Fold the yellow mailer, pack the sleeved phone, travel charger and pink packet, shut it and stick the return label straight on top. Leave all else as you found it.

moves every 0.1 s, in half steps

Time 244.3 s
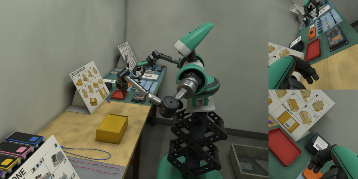C520 R516647759483598499402483494030t515524625i524569625m507569626r490540566l478539560e616630803 L492647644499599517506517402028t515475625i524432625m506431625r490459566l479461559e555636566

B508454500
B507460500
B505467500
B504475500
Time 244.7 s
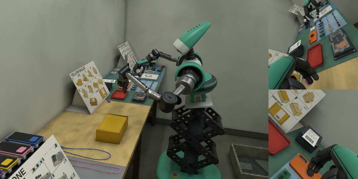C520 R517647774483598499402483494030t515524625i524569625m507569626r490540566l478539560e616630820 L493647659499599517506517402028t515475625i524432625m506431625r490459566l479461559e556636584

B503483500
B502491500
hold
hold
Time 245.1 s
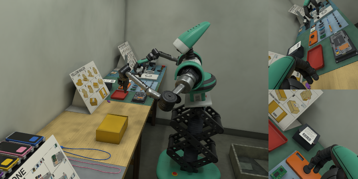C520 R517647777483598499402483494030t515524625i524569625m507569626r490540566l478539560e617630825 L493647662499598517506517402028t515475625i524432625m506431625r490459566l479461559e556636588

hold
hold
hold
R457488498500504512500
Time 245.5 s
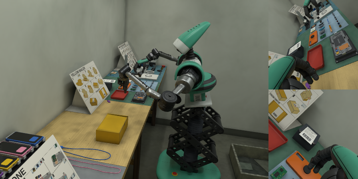C520 R516647778482598499402482495030t515524625i524569625m507569626r490540566l478539560e617630825 L493647662499598517506517402028t515475625i524432625m506431625r490459566l479461559e556636588

R414478497500510523500
R388474493500512531500
R386474494500512531500
R388472493501512532500
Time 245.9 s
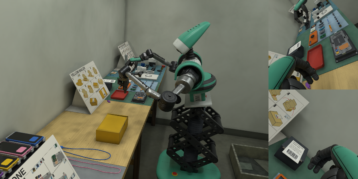C520 R494642776464593501407464502030t515524625i524569625m507569626r490540566l478539560e601642819 L493647662499598517506517402028t515475625i524432625m506431625r490459566l479461559e556636588

R398472494502512529500
R434482496501508521500
R473492498
hold
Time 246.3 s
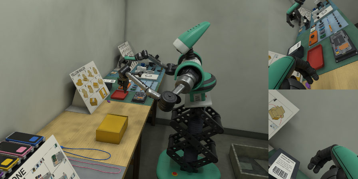C520 R482638776454589503412454506030t515524625i524569625m507569626r490540566l478539560e591646813 L493647662499598517506517402028t515475625i524432625m506431625r490459566l479461559e556636588

R500500500501500502500
R500500500
R499512494501500509500t500503499i499499500m500498499
R498532485501500525500t501508499i499497500m500496499r500500499l501500499
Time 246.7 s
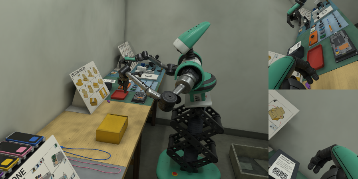C520 R482640775450586503414450506028t515526624i524568625m507568625r490540566l478539560e592647813 L493647662499598517506518402028t515475625i524432625m506431625r490459566l479461559e556636588

R496550479501500537500t500502500i499500500m500499500r500500501l501500500
R497556476502500541500t500505499i500498499m500498499r500500499l500500499
R496558474503500543500t500497500i501500500m500501500r500500501l500500501
R495558473503498543500
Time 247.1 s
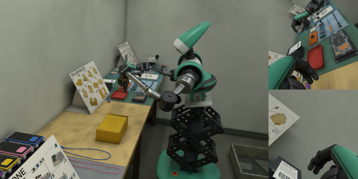C520 R480650771428569505431427505023t515529624i524567625m507567624r490540566l479539559e601659809 L493647662499598517506517402028t515475625i524432625m506431625r490459566l479461559e556636588

R495558473503498543500i500501501m500501501e545586428
R493556474503500543500
R492552475502500538500
R487542482503500531500
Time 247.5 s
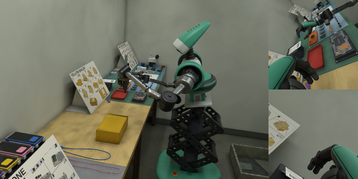C520 R478660766412547505453412503026t515526624i523568626m507568625r490540566l479539560e610677791 L493647662499598517506517402028t515475625i524432625m506431625r490459566l479461559e556636588

R481534488504500521500
R474524495502502511500
R467512499
R464504503
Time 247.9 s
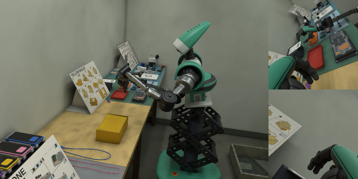C520 R472664765409541506460409502026t515526624i523568626m507568625r490540566l479539560e609684772 L493647662499598517506517402028t515475625i524432625m506431625r490459566l479461559e556636588

R467502504
R469504503
R473500502
hold
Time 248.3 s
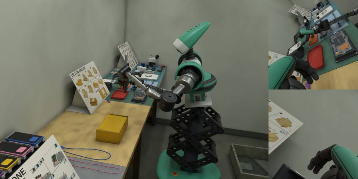C520 R466665765409540506460409503026t515526624i523568626m507568625r490540566l479539560e603684768 L493647662499598517506517402028t515475625i524432625m506431625r490459566l479461559e556636588

hold
hold
hold
Rt500502501i500496500m500497500
R500500500t500504501i500494500m500495500
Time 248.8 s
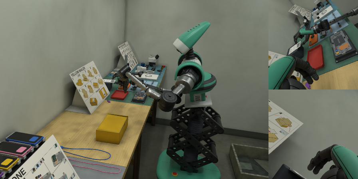C520 R466665765409541506460409503024t515527624i524566626m507566625r490540566l479539560e602684768 L493647662499598517506517402028t515475625i524432625m506431625r490459566l479461559e556636588

Ri500494500m500495500
Rt500505500i500494500m500495500
Rt500506500i500494500m500495500
Rt500506500i500494500m500495500
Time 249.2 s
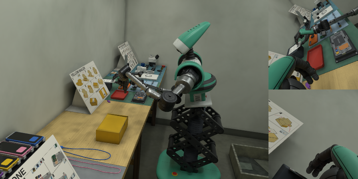C520 R466665765409541506460409503011t515533625i524558626m507560625r490540566l479539560e602684768 L493647662499598517506517402028t515475625i524432625m506431625r490459566l479461559e556636588

Rt500505500i500493500m500495500
Rt500506500i500493500m500495500
Rt500506500m500495500
Rt499506500i500497499m500494500
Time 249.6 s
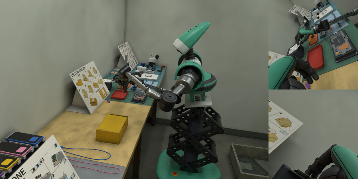C520 R466665765409541506460409503000t515538625i524553626m507554626r490540566l479539560e602684768 L493647662499598517506517402028t515475625i524432625m506431625r490459566l479461559e556636588

Rt500504498i499496498m500499499r500500499l500500499
Rt500508497i498494498m499498498r500500497l500500497
Rt501509496i498493498l501500497
R500490500499500503500t501509497i498492498m500496499r500500497
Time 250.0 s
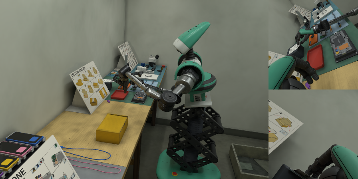C520 R466665765409540506460409503000t515540625i524552626m506553625r490540564l479539557e602684768 L493647662499598517506517402028t515475625i524432625m506431625r490459566l479461559e556636588

R501480502500500507500m500497499r500500497l501501497
R503472501501500509500r500500497
R504468500501500509500t501510497r500500497
R506464499502500511500i499495498r500500497l500500498
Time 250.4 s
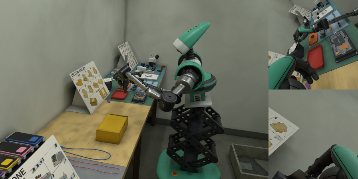C520 R466659765407535506465406503000t515540625i524550626m506553625r490540560l479540555e602684765 L493647662499598517506517402028t515475625i524432625m506431625r490459566l479461559e556636588

R509462499502500515500
R512458500502500518500t501509497m500496498r500501497l500500498
R513452499502500518500
R513448499502500518500
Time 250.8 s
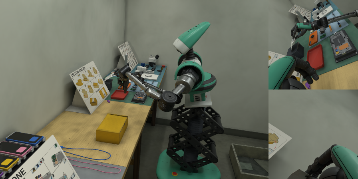C520 R468650765403524506476403501000t515540624i524550626m507553625r491541557l479540552e601685754 L493647662499598517506517402028t515475625i524432625m506431625r490459566l479461559e556636588

R514450501502500518500r499501499l500501499e495496468
R510468501500500512500
hold
R500498500r500501499l500501499
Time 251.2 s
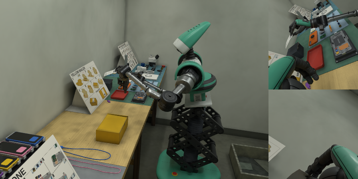C520 R470644765402517506483402501000t515540624i524550626m507553625r490541557l478541552e600685750 L493647662499598517506517402028t515475625i524432625m506431625r490459566l479461559e556636588

hold
hold
hold
hold
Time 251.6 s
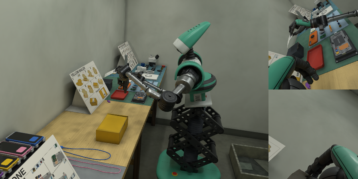C520 R470644765402517506483402501000t515540624i524550626m507553625r490542556l478542551e600685750 L493647662499598517506517402028t515475625i524432625m506431625r490459566l479461559e556636588

R502498499
hold
hold
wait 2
Re502502518
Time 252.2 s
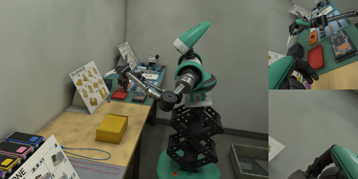C520 R470644765402517506483402501000t515540624i524550626m507553625r490542556l478542551e600685750 L493647662499598517506517402028t515475625i524432625m506431625r490459566l479461559e556636588

Re503502528
Re503502528
Re502500522
Re503500520
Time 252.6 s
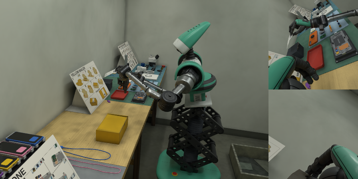C520 R470644765402517506483402501000t515540624i524550626m507553625r490542556l478542551e601685755 L493647662499598517506517402028t515475625i524432625m506431625r490459566l479461559e556636588

Re502500518
hold
Re501500513
Re500498516
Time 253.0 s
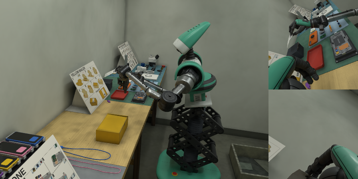C520 R470644765402517506483402501000t515540624i524550626m507553625r490542556l478542551e601685758 L493647662499598517506517402028t515475625i524432625m506431625r490459566l479461559e556636588

hold
Re502498515
Rt502509497r500501500
Re502500518
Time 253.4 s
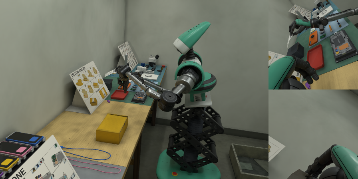C520 R470644765402517506483402501000t515540624i524550626m507553625r490542556l478542551e602685761 L493647662499598517506517402028t515475625i524432625m506431625r490459566l479461559e556636588

Re502500518
Re501498521
Re501496521
Re502496522
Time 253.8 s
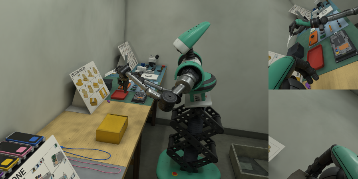C520 R470644765402517506483402501000t515540624i524550626m507553625r490543556l478542551e602684765 L493647662499598517506517402028t515475625i524432625m506431625r490459566l479461559e556636588

Re501496528
Re500494535
R503500498e504492537
R530500488496504500500e525506492
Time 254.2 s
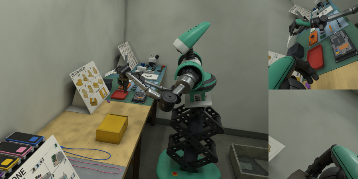C520 R470644765402517506483402501000t515540624i524550626m507553625r490543556l478542551e602683771 L493647662499598517506517402028t515475625i524432625m506431625r490459566l479461559e556636588

R561498477489510502500e555522436
R582498469488514503500e572526414
R583494468489516502500e574514436
R574498464489514502500e566506469
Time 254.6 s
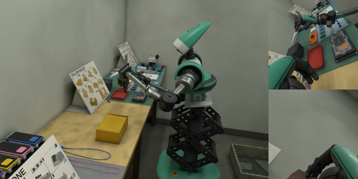C520 R484644760402517513484402509000t515540624i524550626m507553625r490543556l478542551e615687758 L493647662499598517506518402028t515475625i524432625m506431625r490459566l479461559e556636588

R562500455491510501500e551500495
R544504438494506501500e529500513
R527504422e508498521
R518506414e490498522
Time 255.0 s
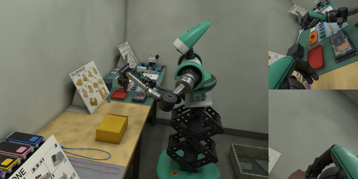C520 R494644750403517517485402514000t515540624i524550626m507553625r490543556l478542551e622687759 L493647662499598517506517402028t515475625i524432625m506431625r490459566l479461559e556636588

R515506413e482498520
R516506415e474500516
R515506418e471500511
R510504444e478500506
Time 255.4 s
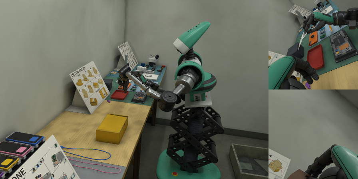C520 R497645733403517518485402514000t515540624i524550626m507553625r490543556l478542551e617687762 L493647662499598517506517402028t515475625i524432625m506431625r490459566l479461559e556636588

R504502476e490498504
Re499498503
R501498502
hold
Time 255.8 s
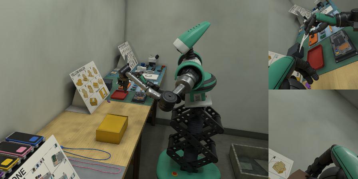C520 R498646728403517517485402514000t515540624i524550626m507553625r490543556l478542551e616687762 L493647662499598517506517402028t515475625i524432625m506431625r490459566l479461559e556636588

hold
B499504500
B498509500
B498514500
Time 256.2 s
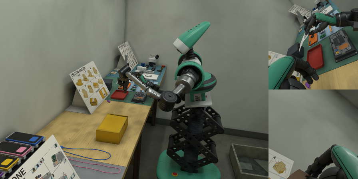C520 R498646727403517517485402515000t515540624i524550626m507553625r490543556l478542551e616687761 L493647661499599517506517402028t515475625i524432625m506431625r490459566l479461559e556636587

B497518500
B496523500
B495528500
B494533500
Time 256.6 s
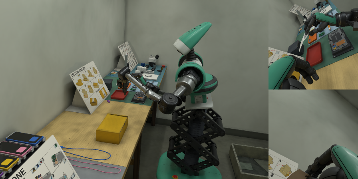C520 R497646717403517517485402514000t515540624i524550626m507553625r490543556l478542551e616687752 L493647652499598517506517402028t515475625i524432625m506431625r490459566l479461559e556636578

B493537500
B492541500
B492545500
B491548499
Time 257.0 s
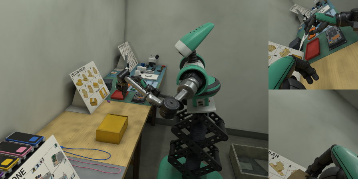C520 R497646701403517517485402514000t515540624i524550626m507553625r490543556l478542551e615687735 L492647635499598517506517402028t515475625i524432625m506431625r490459566l479461559e555636561

B491551500
B490553500
B490556500
B489557499
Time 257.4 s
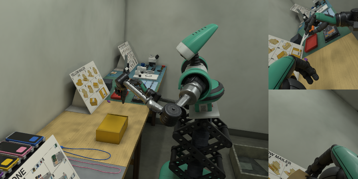C520 R497646679403517517485402514000t515540624i524550626m507553625r490543556l478542551e615687713 L492647614499598517506517402028t515475625i524432625m506431625r490459566l479461559e555636539

B489559500
B489560500
B489561500
B489561500
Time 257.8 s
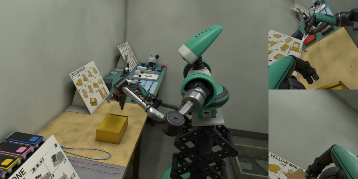C520 R496646654403517518485402514000t515540624i524550626m507553625r490543556l478542551e614687689 L491647589499598517506517402028t515475625i524432625m506431625r490459566l479461559e554636515

B489560500
B489560499
B489559499
B489557500
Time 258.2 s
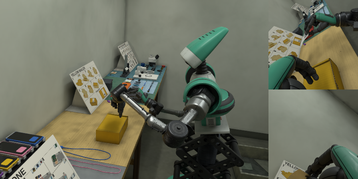C520 R495646633403517518485402514000t515540624i524550626m507553625r490543556l478542551e614687664 L491647567499598517505517402028t515475625i524432625m506431625r490459566l479461559e553636490

B490554500
B491552500
B491550500
Rt503509497m499495497 B491547500
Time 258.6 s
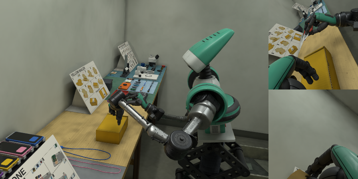C520 R495646608403517518485402514000t515540624i524550626m507553625r490543556l478542551e613687642 L490647543499598517505518402028t515475625i524432625m506431625r490459566l479461559e553636468

B492543500
B493539500
B493535500
B494531500
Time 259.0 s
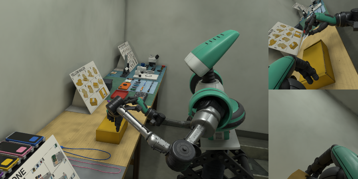C520 R494646591403517518485402514000t516540625i524551626m506552625r490543556l478542551e613687626 L489647526499598518505518402028t515475625i524432625m506431625r490459566l479461559e552636452

B495527500
B496522500
B497517500
B498512500
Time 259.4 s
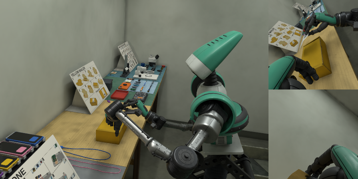C520 R494646582403517518485402514000t516540625i524551626m506552625r490543556l478542551e613687616 L489647517499598518505518402028t515475625i524432625m506431625r490459566l479461559e552636442

B499507500
Rt502510497i498494498m500497499
hold
hold
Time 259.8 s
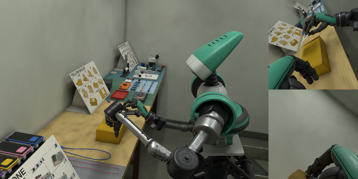C520 R494646580403517518485402514000t516540625i524551626m506553625r490543556l478542551e612687614 L489647515499598517505518402028t515475625i524432625m506431625r490459566l479461559e552636440

hold
hold
R505500492496502500500 L487496541500502500500t500502500i500498500m500498500
R506504487491502501500e492500498 L475492581t500504500i500496500m500496500
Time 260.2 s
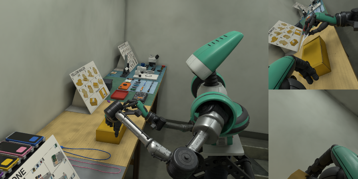C520 R494646580403517518486402515000t516540625i524550626m506553625r490543556l478542551e612687614 L488647517499598517505518402029t515475625i524432625m506431625r490459566l479461559e550637442

R504508488e487498506 L467488607500504500500
R502510492e487498513 L467488607500504500500
R503512493498500501500e489498513 L469488606500504500500
R502514496e491496515 L470490605501504502500
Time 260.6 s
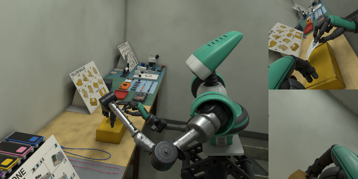C520 R495648578403517518486403518000t516540625i524550626m506553625r490543556l478542551e610686616 L482645535500598517503517402036t515478625i524428625m506428625r490459566l479461559e536639458

R499514498e493496511 L469488606499504503500
R500516500e497498507 L469488606
R498516501e500500504 L468490604501502502500
R498514501e499500503 L469490599501504502500
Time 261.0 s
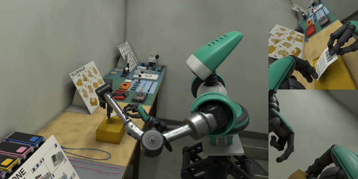C520 R495651577403517518486403519000t516540625i524550626m506553625r490543556l478542551e610686618 L476643556501599517501517401036t515479625i524428625m506428625r490459566l479461559e526637476

Re498500501 L480492564
L493496528
hold
hold
